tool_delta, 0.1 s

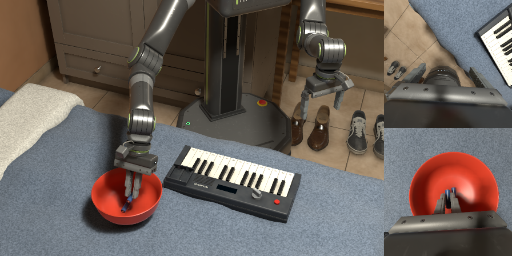R -174 1108 1087, -16 91 -39, -93 -1 36, 12. L 389 997 1327, 0 100 0, -92 0 -40, 110. Camera 1749, 0 63 78, 100 0 0

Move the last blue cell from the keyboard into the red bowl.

R495500522501501499488 L500500500500500500500
